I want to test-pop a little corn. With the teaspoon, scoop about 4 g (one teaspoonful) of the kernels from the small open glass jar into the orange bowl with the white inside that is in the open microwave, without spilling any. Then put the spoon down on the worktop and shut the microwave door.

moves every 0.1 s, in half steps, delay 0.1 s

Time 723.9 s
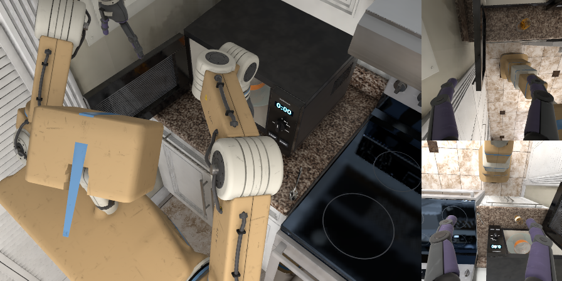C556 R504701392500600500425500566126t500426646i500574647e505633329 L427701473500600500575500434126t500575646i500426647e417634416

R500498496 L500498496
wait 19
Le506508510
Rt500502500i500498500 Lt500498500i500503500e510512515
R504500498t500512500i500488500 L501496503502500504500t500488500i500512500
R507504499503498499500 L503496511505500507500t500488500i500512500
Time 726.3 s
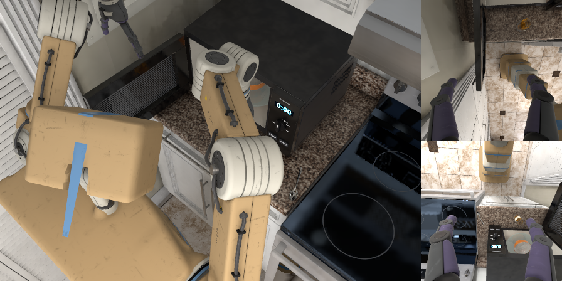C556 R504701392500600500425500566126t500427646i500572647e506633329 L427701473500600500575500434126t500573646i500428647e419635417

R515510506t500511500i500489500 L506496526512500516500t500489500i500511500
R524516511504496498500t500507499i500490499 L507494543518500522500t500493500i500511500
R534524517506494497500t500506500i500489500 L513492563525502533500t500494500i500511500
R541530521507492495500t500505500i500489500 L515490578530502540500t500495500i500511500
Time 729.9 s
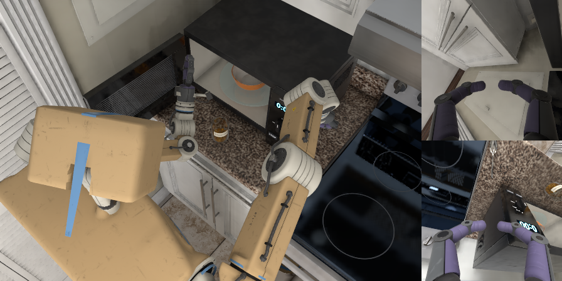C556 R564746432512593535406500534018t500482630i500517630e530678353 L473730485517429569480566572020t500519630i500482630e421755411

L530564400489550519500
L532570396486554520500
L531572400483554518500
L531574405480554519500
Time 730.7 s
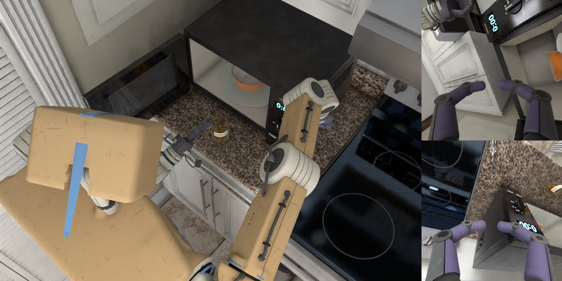C556 R563746432512593535406500534018t500482630i500517630e530679353 L489764442579461546511584553020t500519630i500482630e385763405

L545578417470542517500
L550580420467538518500
L552580421466532520500
L552576426467526518500
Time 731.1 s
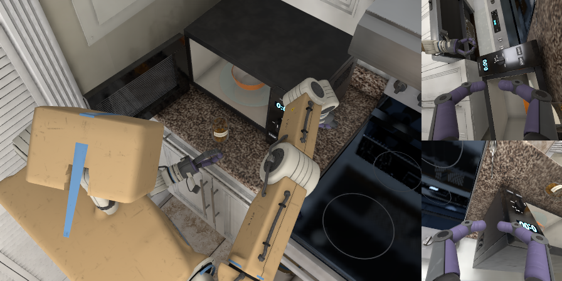C556 R563746432513593535406500534018t500482630i500517630e530679353 L498780426593478530512594530020t500519630i500482630e386763404

L549570434470522517500
L542558446472516516500
L531542458479512513500e535500495
L521528471486508508500e529498498
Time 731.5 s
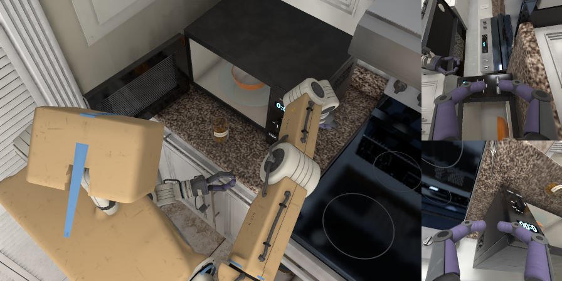C556 R564746432513593535406500534018t500482630i500517630e530679353 L509797411598496518503600505020t500519630i500482630e396765400

L513514485493504505500
L504506493
hold
hold
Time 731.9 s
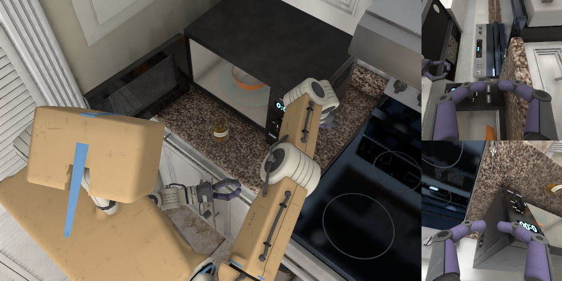C556 R564746432512593536406500534018t500482630i500517630e530679353 L512801408599500515500600500020t500519630i500482630e398765399

hold
hold
hold
R497496489 L499494497
hold
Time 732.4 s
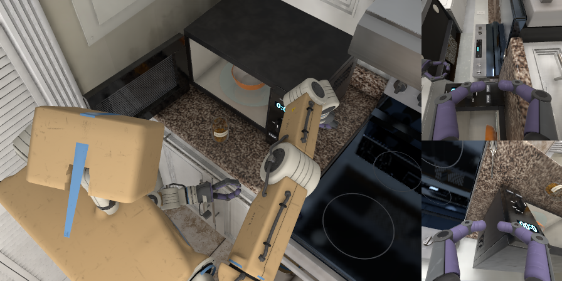C556 R563746431512593536406500534018t500482630i500517630e530678353 L512801408599500515500600500020t500519630i500482630e398765399

R497496489
L498496496
hold
hold
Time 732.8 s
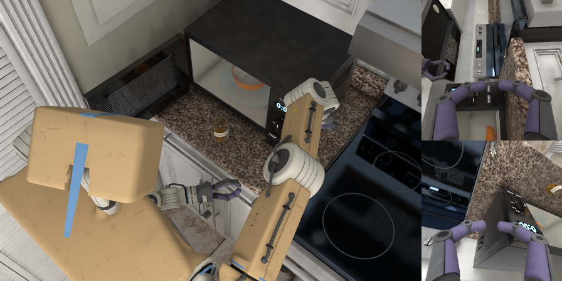C556 R563746431512593536406500534018t500482630i500517630e531677352 L511800408599500515500600500020t500519630i500482630e397765400

R498500496 L498500499
R498506496e494518506 L500506500e501508498
R497516494e494528506 L501514498e499520495
R497526494e494538506 L499524497e497530494
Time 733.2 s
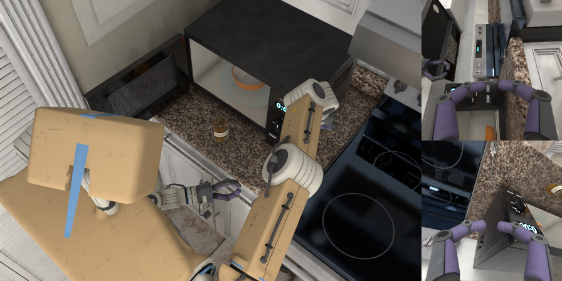C556 R563748431512593535406500534018t500482630i500517630e531680353 L512802408599500515500600500020t500519630i500482630e397767399

R499532495e494546506 L499532497e497538494
R497542494e495552504 L499542497e499544493
R497550494e498556503 L499550497e503546490
R499554495e498558503 L498552499e505546491
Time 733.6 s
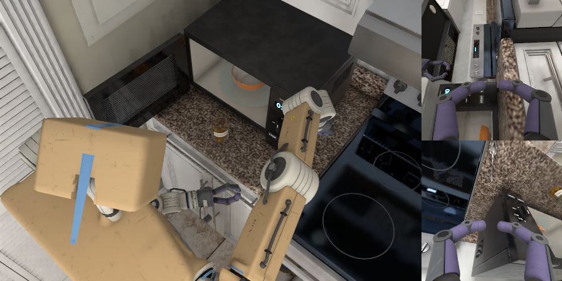C556 R563755431512593535406500534018t500482630i500517630e530687353 L512810408599500515500600500020t500519630i500482630e397773397

R499550495e498554503 L498548499e504546493
R499542495e498550503 L499542497e502544497
R497538494e496548502 L499540497e502542497
R497538494e495546504 L499538497e499542497
